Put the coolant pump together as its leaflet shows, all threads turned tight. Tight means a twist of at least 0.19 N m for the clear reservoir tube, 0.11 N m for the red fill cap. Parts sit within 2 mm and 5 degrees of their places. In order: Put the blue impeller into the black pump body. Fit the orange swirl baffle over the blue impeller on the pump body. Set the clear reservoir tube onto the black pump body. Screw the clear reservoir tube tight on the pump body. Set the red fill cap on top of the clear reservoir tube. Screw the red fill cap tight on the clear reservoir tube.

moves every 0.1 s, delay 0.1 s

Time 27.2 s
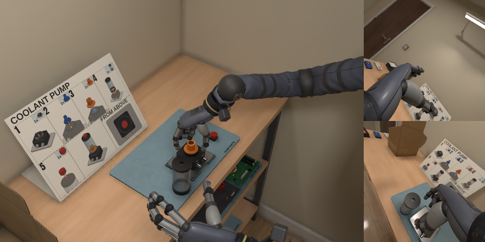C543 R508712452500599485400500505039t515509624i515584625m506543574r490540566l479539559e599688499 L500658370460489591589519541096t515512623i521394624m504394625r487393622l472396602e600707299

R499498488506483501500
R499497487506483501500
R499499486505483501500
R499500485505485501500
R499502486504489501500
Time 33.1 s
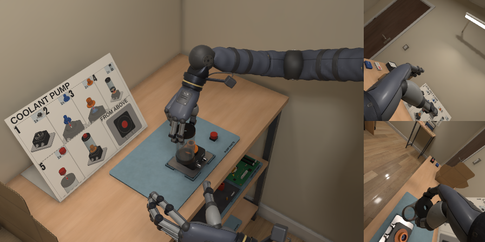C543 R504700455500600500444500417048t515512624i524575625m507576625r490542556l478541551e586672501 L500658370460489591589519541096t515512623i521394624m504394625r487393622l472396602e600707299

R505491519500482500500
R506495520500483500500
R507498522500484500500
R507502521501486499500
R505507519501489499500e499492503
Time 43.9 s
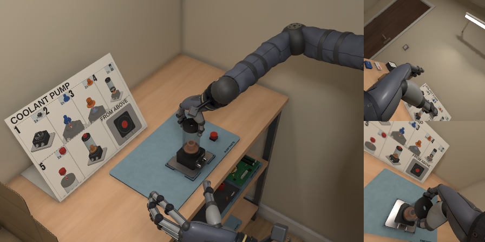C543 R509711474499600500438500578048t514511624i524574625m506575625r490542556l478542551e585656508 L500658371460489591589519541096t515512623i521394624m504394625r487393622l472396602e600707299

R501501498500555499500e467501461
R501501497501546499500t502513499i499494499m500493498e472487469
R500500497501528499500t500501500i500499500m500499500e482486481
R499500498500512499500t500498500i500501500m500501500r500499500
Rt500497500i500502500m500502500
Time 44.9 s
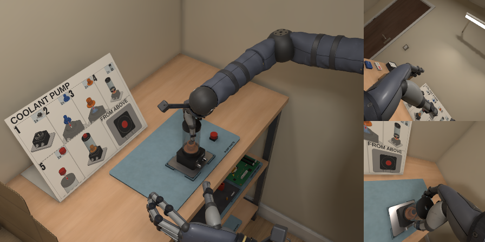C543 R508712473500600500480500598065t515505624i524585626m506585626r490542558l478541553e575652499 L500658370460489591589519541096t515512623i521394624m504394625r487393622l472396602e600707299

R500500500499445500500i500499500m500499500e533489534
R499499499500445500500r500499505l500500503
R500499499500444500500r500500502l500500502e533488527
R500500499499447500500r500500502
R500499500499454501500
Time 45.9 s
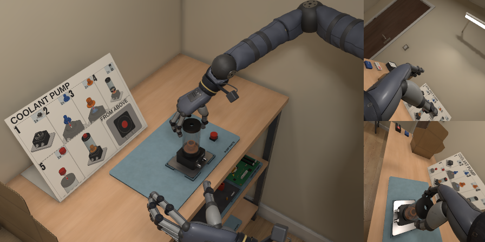C543 R509712473501600500408501461063t515507624i524586626m506586625r490540566l479539560e597642520 L500658370460489591589519541096t515512623i521394624m504394625r487393622l472396602e600707299

R501500500500464500500e493520493
R500500499499462500500e489529488
R501501499499458500500e481528482
R501501499500452500500
R501500499501447500500
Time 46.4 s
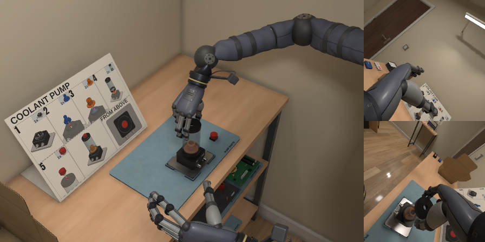C543 R509711472500600500446500416063t515507624i524586626m506586625r490540566l479539560e592652515 L500658371460489591589519541096t515512623i521394624m504394625r487393622l472396602e600707299

R500499499501444500500
R500499500500444500500t500505500i500496500m500495500
R501500500500444500500
R501499500501454500500t500505500i500496500m500495500
R501498500502476500500t500499500i500495500m500495500
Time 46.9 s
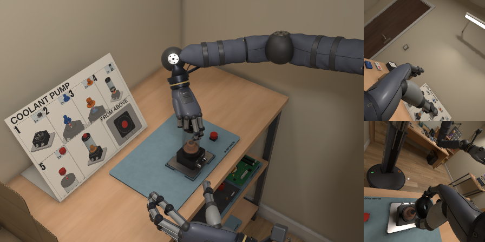C543 R509712472500600499539499408059t515509624i524584626m506583625r490540566l479539560e571653493 L500658370460489591589519541096t515512623i521394624m504394625r487393622l472396602e600707299

R500498501502493500500m500495500
Ri500495500m500495500
Ri500494500m500495500
Ri500494500m501500500
Rt500503500i499498499m500498499
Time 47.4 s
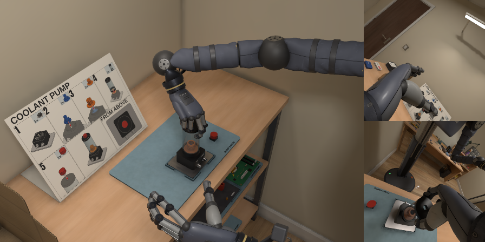C543 R509711472500600499566499424052t515509624i524576626m506576626r490540566l479539560e566652486 L500658371460489591589519541096t515512623i521394624m504394625r487393622l472396602e600707299

Rt500512499i499495498m500495498r500500498l500501498
Rt501520498i499490498m500490497r500500497l500500497
R500500501500510500500t501522497i499488498m500489497r500500497e506498512
R499501500500530500500t501522497i498486498m500487497r500500497l501500497
R499501500500547501500r500500497
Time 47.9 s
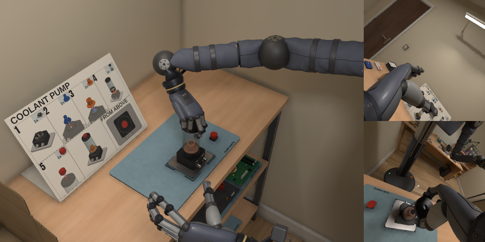C543 R509711472500600500561500421049t515512624i525576625m506575625r490540564l479539557e567651487 L500658370460489591589519541096t515512623i521394624m504394625r487393622l472396602e600707299

R499500501500554501500i498487498r500500497l501501498e544507553
R499500501500556500500r500500497l500500498
R499501501499556500500
R499500501499553501500t503522497r500501497l500500498e540496533
R500500501500546501500
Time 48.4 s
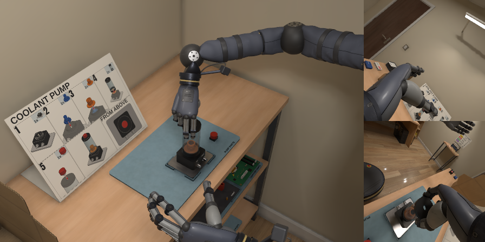C543 R509711472501600501474501404048t514511624i524575625m506574625r490540560l479539554e588654511 L500658370460489591589519541096t515512623i521394624m504394625r487393622l472396602e600707299

R500500501500541500500
R500500501500539500500t503523497r500501498l500501499
R501501500500538500500
R501501500500537500500
R501501500500538500500r499502499l500501499
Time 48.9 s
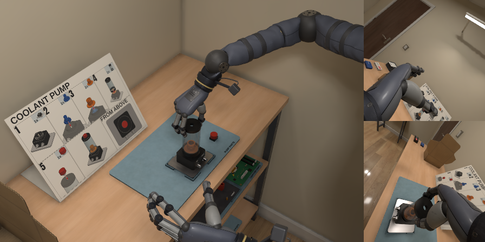C543 R508711473501600500414501449048t515511624i524575625m506574625r490542556l478540552e599649520 L500658370460489591589519541096t515512623i521394624m504394625r487393622l472396602e600707299

R501501500500539500500
R501500499500541500500
R501501499500546500500
R501501499501552500500
R501500499501555500500
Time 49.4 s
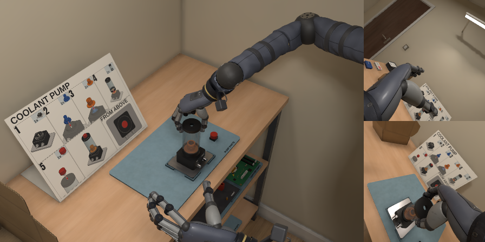C543 R508712473500600499402500520048t514511624i524575625m506574625r490543556l478541551e596652518 L500658371460489591589519541096t515512623i521394624m504394625r487393622l472396602e600707299

R501501499500555500500e465511470
R501500499500555500500
R501500499501555499500
R501501498500555499500t505523497m499489497e467507461
R501501498500553499500t504519498i499491498m500491498e468492464
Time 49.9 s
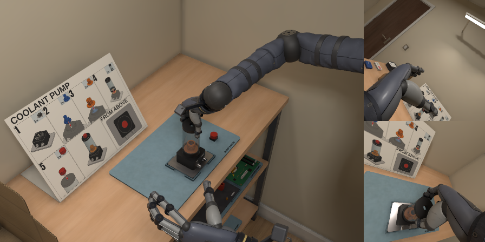C543 R509712474499600499454500589048t514511624i524574625m506574625r490543556l478541551e580659502 L500658371460489591589519541096t515512623i521394624m504394625r487393622l472396602e600707299

R500500498501537499500t502507500i499496500m500496500e477486475
R499500498501519499500t500499500i500501500m501501500
R499500498500507500500t500498500i500502500m500502500
R500501498499500500500t501497500i500503500m500502500
R500501499499480500500t500496500i500503500m500503500e506492513
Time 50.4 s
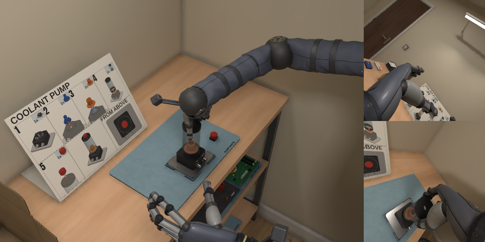C543 R509712474500600501518499598051t513510624i524576626m506577626r490543556l478541551e571656492 L500658370460489591589519541096t515512623i521394624m504394625r487393622l472396602e600707299

R499500500500459500500t500495500i500510500m500509500r500499502l500499501
R499499500500448500500t501499500m501509499r500498506l501498505
R500500500500445499500t501501500i499505500m500505500r500498504l500499504
R500500500500445500500t501502500m500501500r501497504l500499503e532488535
R500499499500445500500m500499500r500498504l500500502
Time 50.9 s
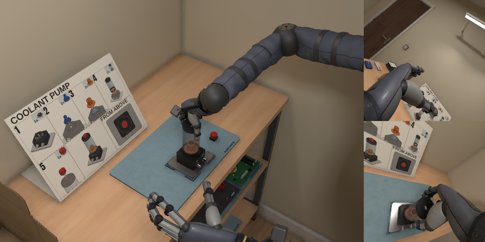C543 R508712473501600500451500587066t515506624i524587626m506587625r490541560l478540555e580651505 L500658370460489591589519541096t515512623i521394624m504394625r487393622l472396602e600707299

R500499499499445500500e535489530
R500500499499445500500r500500502l501500502
R499499500499451501500r500500502e525490518
R500500500499457500500r500501502l501500502
R499499500499461500500
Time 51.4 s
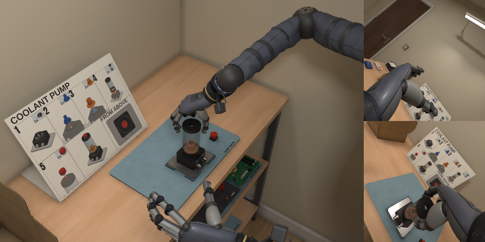C543 R509712473501600501401501516064t515507624i523586626m506586625r490539564l478539557e596646518 L500658370460489591589519541096t515512623i521394624m504394625r487393622l472396602e600707299

R499500500499463500500l500500502
R499499500500466501500
R500499500500467501500
R500500500500465500500
R500500499500463500500e489522490
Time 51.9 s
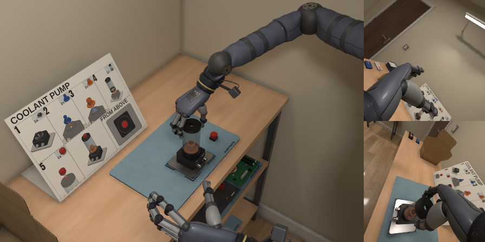C543 R509712472500600501416501445064t515507624i523586626m506586625r490540566l479539560e597644520 L500658370460489591589519541096t515512623i521394624m504394625r487393622l472396602e600707299

R500500499499461500500e485529485
R501501499499455500500
R501500500500448500500
R501500499501445500500
R501500499501444500500t500503500i500498500m500497500
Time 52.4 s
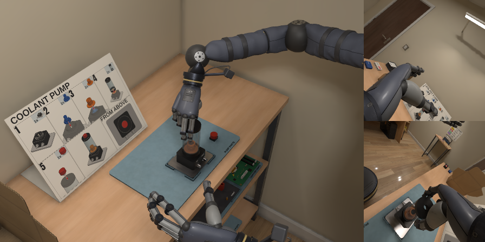C543 R509712472500600500479500402064t515507624i523586626m506586625r490540566l478539560e587654510 L500658371460489591589519541096t515512623i521394624m504394625r487393622l472396602e600707299

R500499500500444500500t500505500i500497500m500495500
R501499500501447500500i500497500m500495500
R501498500501465500500t500499500i500496500m500495500
Rt500499500i500496500m500495500
R500499502502497500500t499500500i500496500m500495500
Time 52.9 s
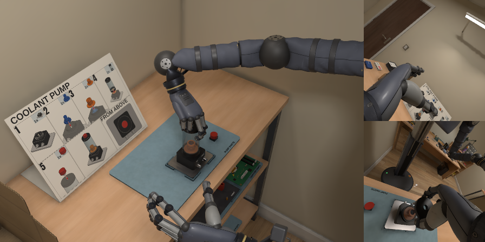C543 R509712472500600499564499423057t516509625i523583626m506580625r490540566l478539560e567652487 L500658370460489591589519541096t515512623i521394624m504394625r487393622l472396602e600707299

Rt499500500i500495500m500495500
Ri500495500m500495500
Ri500494500m500500499
Ri500497500
Rt500508500i500496499m500495499r500500499l500500499
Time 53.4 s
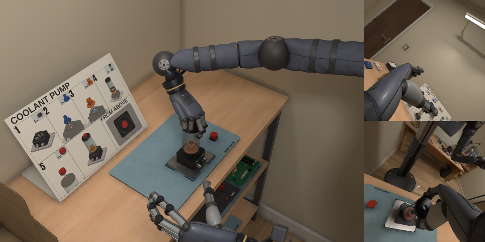C543 R509712472500600500566500425053t515508625i524576626m506576626r490540566l478539560e566652486 L500658370460489591589519541096t515512623i521394624m504394625r487393622l472396602e600707299

R500500501500503500500t501517498i499492498m500491498r500500497l500500497
R499501501500520500500t501523497i499488497m500488497l501500497e513500522
R499501500500540500500t501521497r500500497
R499500501500552501500t501522497i499486498m499487497r500500497l501501498
R499500501499555501500l501500498
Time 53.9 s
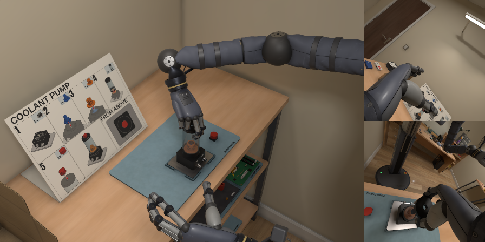C543 R509712472500600501542501409049t515511624i524575625m507575625r490540563l479539557e572653494 L500658370460489591589519541096t515512623i521394624m504394625r487393622l472396602e600707299

R499500501499555500500i498487498r500500497l500500498e547502544
R499501501500555500500l500500498
R499500501500550500500t503522497r500501497l500500498
R500500501499544501500
R500501501500540501500t503523497r500501498l500501498
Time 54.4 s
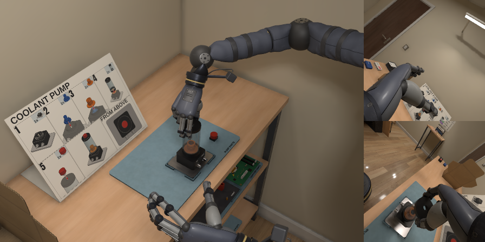C543 R509712472501600501456501410048t514511624i524575626m506574625r490540560l479540554e593653515 L500658370460489591589519541096t515512623i521394624m504394625r487393622l472396602e600707299

R501500500500538500500
R501501500500537500500
R501501500500537500500r500501499l500501499
R501501500500538500500
R501501500500540500500
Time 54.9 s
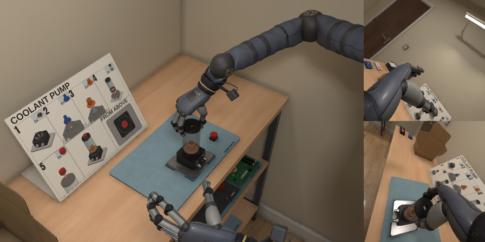C543 R508712473500600500406500467048t514511624i524575626m505574625r490541557l478541551e600650520 L500658370460489591589519541096t515512623i521394624m504394625r487393622l472396602e600707299

R501501500501543500500r499501499
R501501500501549500500
R501501500500554500500
R501501499500555500500e467510473
R501500499501555499500
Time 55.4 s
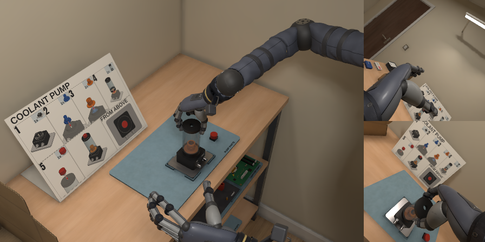C543 R508712473500600499412500548048t515511624i524575626m505574625r490542556l478542551e593656514 L500658371460489591589519541096t515512623i521394624m504394625r487393622l472396602e600707299

R501500499501555499500
R501500498501555499500
R501501498500555499500e468500462
R501501498500547500500t502513499i499493499m500493498e472487470
R500500498501528500500t500501500i500499500m500499500
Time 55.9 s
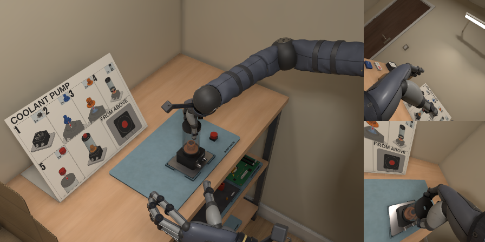C543 R509712474500600499492501600048t514511624i524575626m505574625r490542556l478542551e576660497 L500658371460489591589519541096t515512623i521394624m504394625r487393622l472396602e600707299

R499500498501512499500t500499500i500501500m500501500e491494490
R499500498500504499500t501497500i500502500m500502500
R499500498500491500500t501496500i500503500m500503500
R499500499500469500500t501494500i500510500m500509500r500499502l500499501
R500500500500452500500t500498500i500510500m501509500r500499504l500498504e521487533
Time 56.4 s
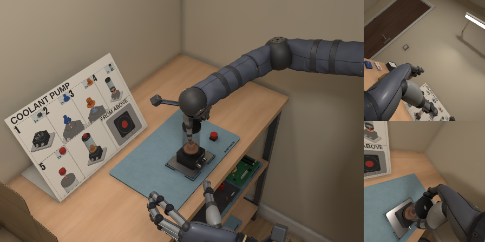C543 R509712473500600500518500598054t514509624i524577626m505578626r490542556l478542551e571656493 L500658371460489591589519541096t515512623i521394624m504394625r487393622l472396602e600707299

R500500500500446500500t500501500i500506500l501497504
R500499500499445500500m501502500r500499506l501499505
R500500500499445500500i500499500m500499500e534489535
R499499500500445500500r500499505l501500503
R500500499500445500500r500500502l500500502
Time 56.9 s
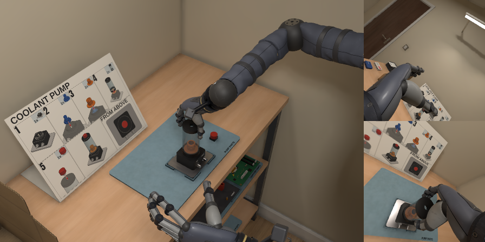C543 R509712473500600500435500576065t514507624i524587626m506587626r490541562l478539556e585650510 L500658370460489591589519541096t515512623i521394624m504394625r487393622l472396602e600707299

R500500499499448500500t501501500r500500502l500500502e528489521
R500499500499454500500
R499499500499459501500
R499500500499462500500
R499499500499465500500
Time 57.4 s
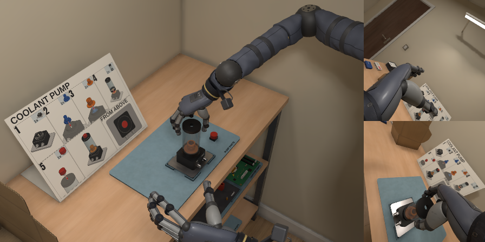C543 R509712472501600501400501493063t515508624i524586626m506586626r490540566l478539559e598645520 L500658371460489591589519541096t515512623i521394624m504394625r487393622l472396602e600707299

R499499500499466500500
R500500500500466501500
R500500500500464501500e492515493
R500500499500462500500e487526487
R501500499500458500500
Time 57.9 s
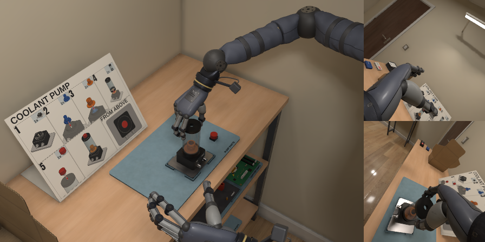C543 R509712473500600501429500430063t515508624i524586626m506586626r490540566l478539559e596647518 L500658370460489591589519541096t515512623i521394624m504394625r487393622l472396602e600707299

R502501499500452500500
R500500499500447500500
R500500499500444500500
R501499500500444500500t500505500i500497500m500495500
R501499500501444500500
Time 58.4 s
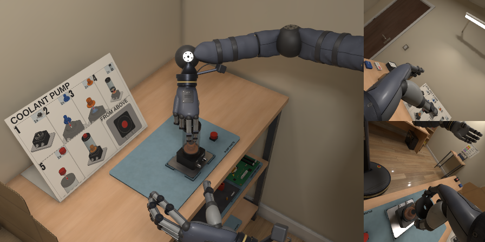C543 R509712472500600500510500400063t515508624i524586626m506586626r490540566l478539559e580655504 L500658371460489591589519541096t515512623i521394624m504394625r487393622l472396602e600707299

R501499500501455500500i500497500m500495500
R500498500501476500500t499499500i500496500m500495500
R500499501502492500500t499499500i500496500m500495500
Ri500496500m500494500
Ri500494500m500494500
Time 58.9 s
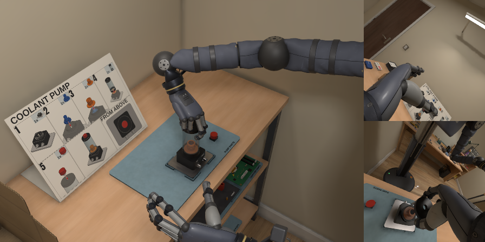C543 R509712472500600499566499425055t516509625i524581626m506578626r490540566l478539559e566652486 L500658370460489591589519541096t515512623i521394624m504394625r487393622l472396602e600707299

Rm500499500
Ri500494500
R500500501t500504500i500497499m500496499
Rt500513499i499493499m500492498r500500498l501500498
Rt501521498i499490498m500489497r500500497
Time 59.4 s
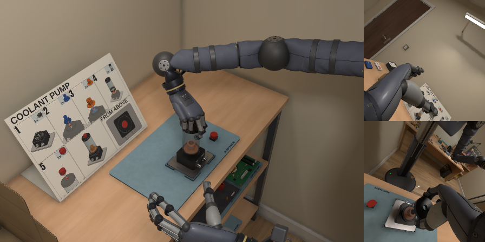C543 R509712472500600500566500425052t515509625i524576626m506576626r490540566l478539559e566652486 L500658370460489591589519541096t515512623i521394624m504394625r487393622l472396602e600707299

R499500501500510500500t501522497i498488498m500488496l501500497
R499501501500532500500t501523496i498486497m500486496r500500497e521504534
R499501501500549500500r500500497l501500498
R499500501500555500500t501522497l501500498
R499500501500556501500r500500497l500500498e547505548
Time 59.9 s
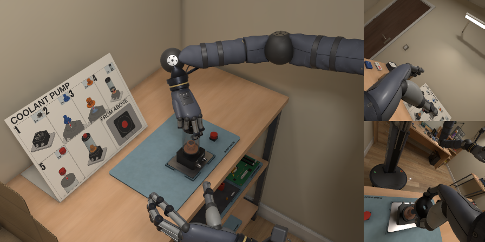C543 R509712472500600501532501405048t515511624i524575625m506575625r490540562l479539556e574654497 L500658370460489591589519541096t515512623i521394624m504394625r487393622l472396602e600707299

R499500501500556501500
R500500501499553501500r500501497l500500498
R500500501499547501500e531493524
R500500501500543500500
R501500501500540500500t503523497i499488498r500501498l500501499
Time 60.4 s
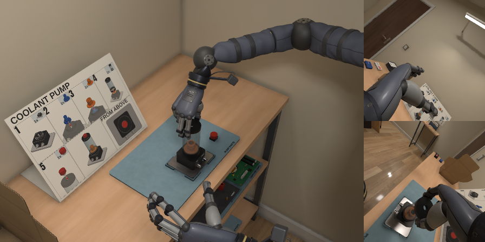C543 R508712472500600501441501419048t514511624i524574625m506574625r490541558l479539553e595654516 L500658370460489591589519541096t515512623i521394624m504394625r487393622l472396602e600707299

R501500500500538501500
R501500500500536501500
R501500500500537500500r499502499l500501499
R501501500500539500500
R501500499500541500500
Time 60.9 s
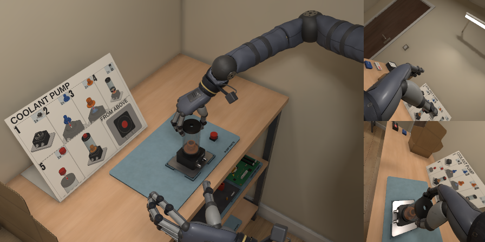C543 R508712473500600500403501476048t515511624i525575626m506574625r490542556l478541552e600651520 L500658371460489591589519541096t515512623i521394624m504394625r487393622l472396602e600707299

R501500499500546500500
R501500499500552500500
R501500499501556500500
R501500499501556500500e465513468
R501500498501556500500
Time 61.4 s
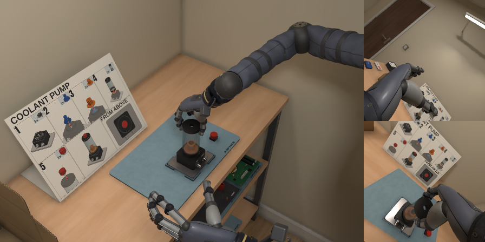C543 R508712474500600499419500559048t514511624i525574625m506574625r489543556l478541551e590657512 L500658371460489591589519541096t515512623i521394624m504394625r487393622l472396602e600707299

R501500498500556500500
R501500498500549500500t505523497l500501500e472509465
R500500498501539499500e476497472
R500500498501529499500e482490481
R500500498500520500500e486489487
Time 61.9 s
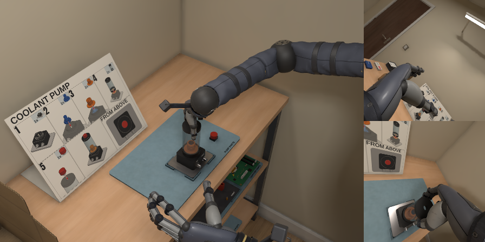C543 R509712474500600500490500599048t513511624i525574625m506574625r489543556l478542551e575661495 L500658371460489591589519541096t515512623i521394624m504394625r487393622l472396602e600707299

R500500498500511500500t509523497i497488498
R500500498500505500500
hold
Rt511523497
hold
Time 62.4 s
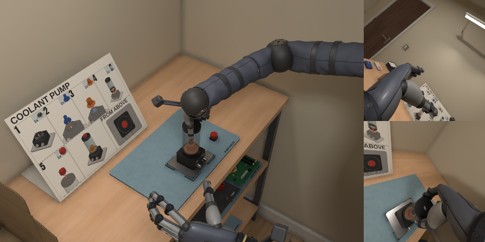C543 R509712474500600500514500599048t512511624i525574626m507575626r489543556l478542551e572659492 L500658371460489591589519541096t515512623i521394624m504394625r487393622l472396602e600707299

hold
R499500498500510500500e494495493
R499500498500519500500e490491488
R499500498500515500500t511524496
hold
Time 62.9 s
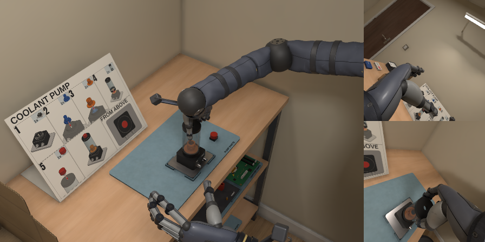C543 R509712474500600500526500596048t512511624i524574626m507575626r489543556l478542551e570657490 L500658371460489591589519541096t515512623i521394624m504394625r487393622l472396602e600707299

Rt515523497
hold
hold
hold
R500499498500496500500t508512499i498494499m499493498e499492503
